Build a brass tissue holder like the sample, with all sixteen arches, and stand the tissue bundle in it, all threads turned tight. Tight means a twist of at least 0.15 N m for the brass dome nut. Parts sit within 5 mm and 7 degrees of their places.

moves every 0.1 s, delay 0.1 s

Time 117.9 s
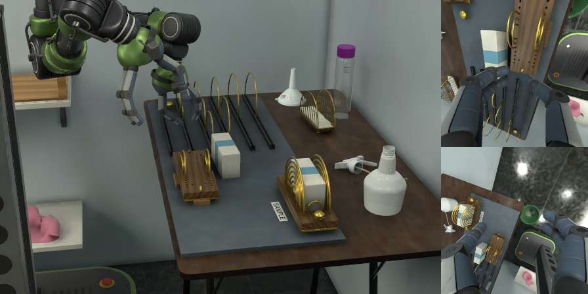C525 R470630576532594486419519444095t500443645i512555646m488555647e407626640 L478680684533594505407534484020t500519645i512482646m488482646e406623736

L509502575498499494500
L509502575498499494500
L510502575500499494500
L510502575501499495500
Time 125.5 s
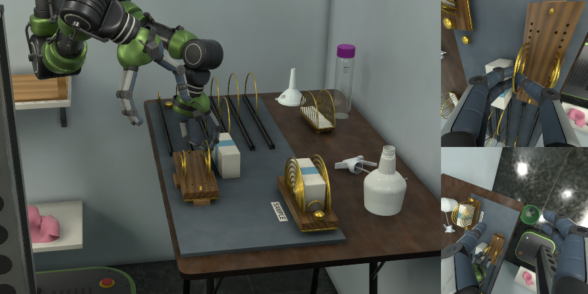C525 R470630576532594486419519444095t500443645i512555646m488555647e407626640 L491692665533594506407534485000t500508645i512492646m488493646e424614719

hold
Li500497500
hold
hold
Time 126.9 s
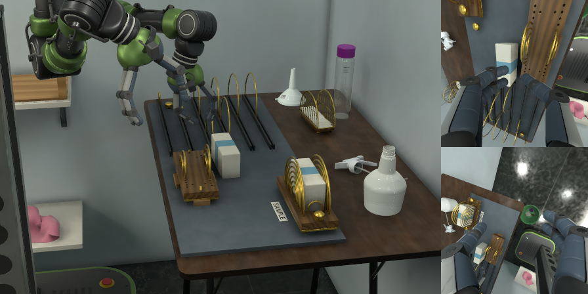C525 R470630576532594486419519444095t500443645i512555646m488555647e407626640 L487677678534594505407534485020t500520646i512482647m488482646e414620730

L486502574497498493500
L486503573498498494500
L487504573499499494500
L487503573500499495500
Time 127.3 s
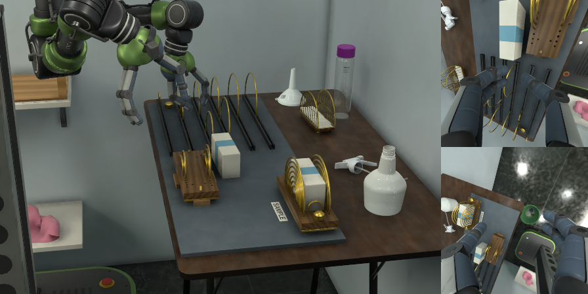C525 R470630576532594486419519444095t500443645i512555646m488555647e407626640 L482677702540592502410540482020t500520646i512482647m488482646e399625744

L487503572501499495500
L486503572502500495500
L486503572503500496500
L487503573504500497500
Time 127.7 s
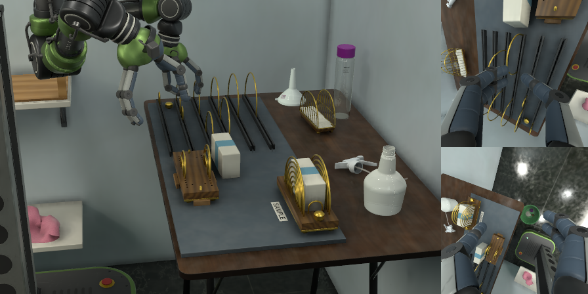C525 R470630576532594486419519444095t500443645i512555646m488555647e407626640 L478678725545589502413545481020t500520646i512482647m488482646e385625750

L487503572505500498500
L487503572505501498500
L487504572505501500500
L488504573505501501500
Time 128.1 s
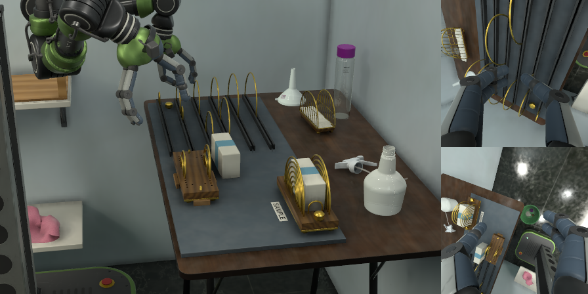C525 R470630576532594486419519444095t500443645i512555646m488555647e407626640 L473679749548588505414548483020t500520646i512482647m488482646e376625749

L488505573505500502500
L488509572504500505500
L489515567502500508500
L492529551499499511500
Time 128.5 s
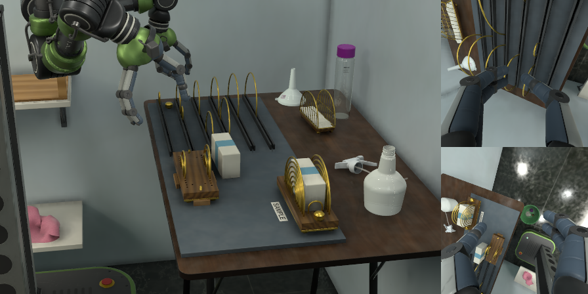C525 R470630576532594486419519444095t500443645i512555646m488555647e407626640 L469681772546588508413547486020t500520646i512482647m488482646e376625745

L496541532497499512500
L499544516497499509500
L500538506
L499524502
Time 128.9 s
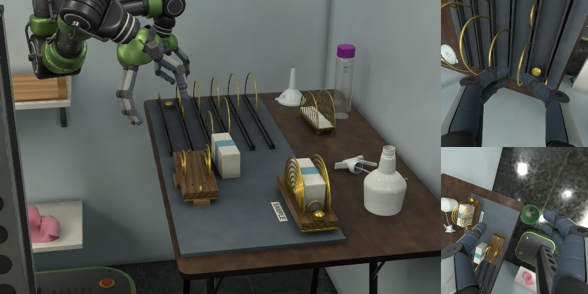C525 R470630576532594486419519444095t500443645i512555646m488555647e407626640 L466692785536593506408536485020t500520646i512482647m488482646e386625747

hold
hold
hold
hold
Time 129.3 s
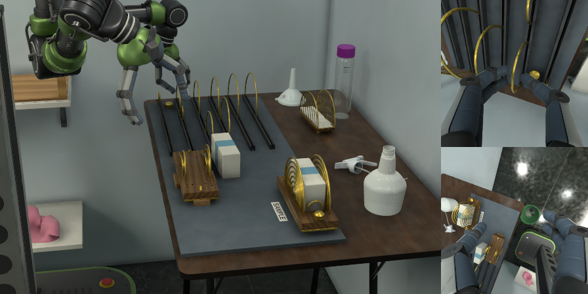C525 R470630576532594486419519444095t500443645i512555646m488555647e407626640 L466698786534594506407535484020t500520646i512482647m488482646e387625748

L500500499t500495500i500505500m500504500
Lt500494500m500505500
Lt500494500i500506500
L499499499t500494500i500506500m500505500
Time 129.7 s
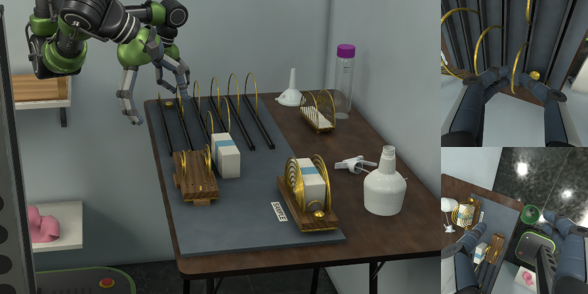C525 R470630576532594486419519444095t500443645i512555646m488555647e407626640 L467699786534594506407535484012t500515646i512486647m488486647e387626748

Lt500494500i500506500m500505500
Lt500494500i500506500m500505500
Lt500494500i500506500m500505500
Lm500505500
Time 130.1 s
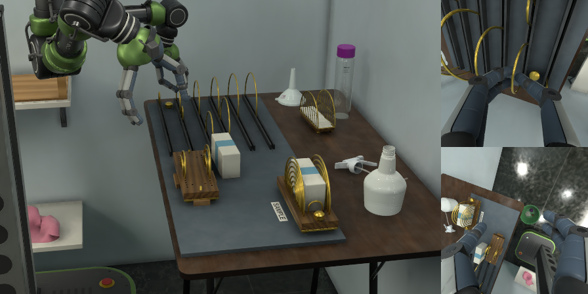C525 R470630576532594486419519444095t500443645i512555646m488555647e407626640 L466698785534594506407535484000t500508646i512493647m488491647e387626748

L499497500t500498499i500502499m500501500
L499493500t500497498i500503498m500502499
L499485499t500497499i500503499
L499477497t500496499i500503499m500503499
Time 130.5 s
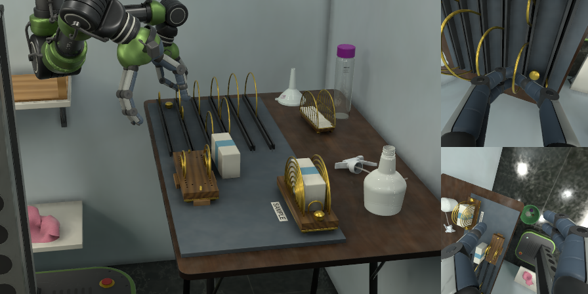C525 R470630576532594486419519444095t500443645i512555646m488555647e407626640 L466697785534594506407534484000t500505645i512495646m488494646e387626748

L499470490501500497500
L500466482503500493500i500504499
L500466469503500490500t500498499i500502499m500501500
L500469457503501489500
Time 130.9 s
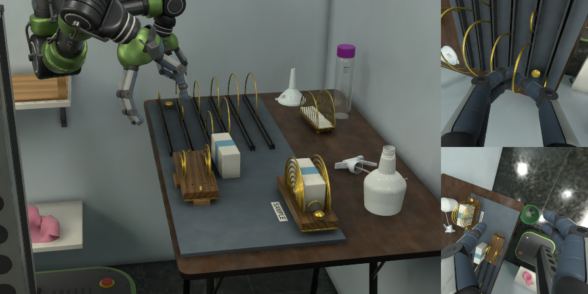C525 R470630576532594486419519444095t500443645i512555646m488555647e407626640 L467688782538592508409538485000t500504645i512496647m488495646e384625746

L501475445501500490500t500499499
L502482437499500492500
L503487433496499494500t500498499
L503490431495499496500i500503499
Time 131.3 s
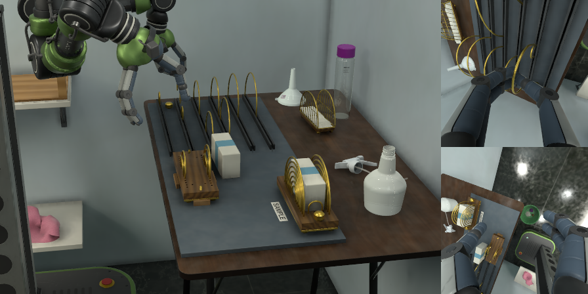C525 R470630576532594486419519444095t500443645i512555646m488555647e407626640 L468680764547588509413548486000t500505645i512496647m488494647e373624745

L503492430494499498500t500497499
L503493429494499499500
L504493429494499501500
L504493429495499502500t500498499i500502499
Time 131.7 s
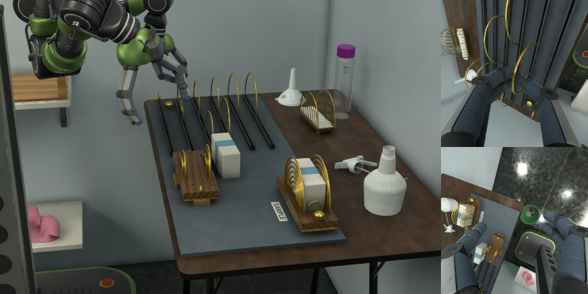C525 R470630576532594486419519444095t500443645i512555646m488555647e407626640 L470677741549587506415550482000t500505645i512496647m488494647e371624750

L504493429495500503500
L504493428496500503500
L504493428497500504500
L503493428498500504500
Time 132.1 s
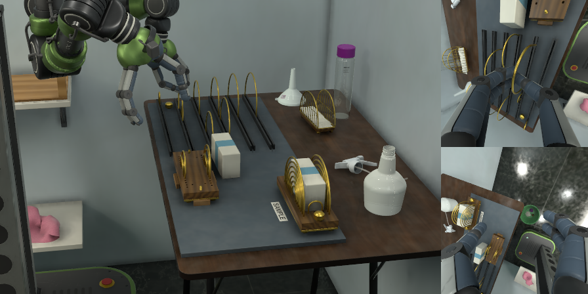C525 R470630576532594486419519444095t500443645i512555646m488555647e407626640 L472675718547588502414547479000t500505645i512496647m488494647e380625752

L504492428498500505500
L504492428499501505500
L504493428501501506500
L504495429502502506500
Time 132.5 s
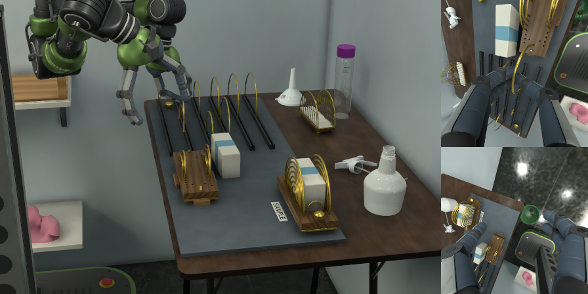C525 R470630576532594486419519444095t500443645i512555646m488555647e407626640 L474673695543590502412542479000t500505645i512496647m488494647e393625746

L503501432504503507500
L503508438505503507500
L502519447504502506500
L501527458
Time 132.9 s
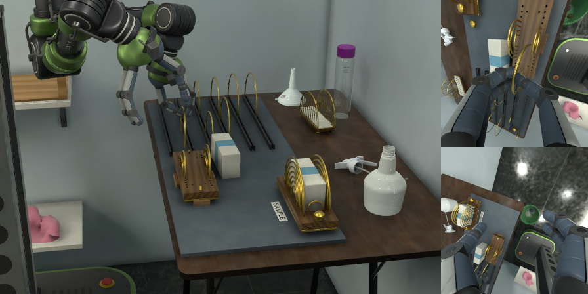C525 R470630576532594486419519444095t500443645i512555646m488555647e407626640 L476674673536593505408536483000t500505645i512496647m488494647e407622733

L500532472
L499532483
L499526492
L499518497
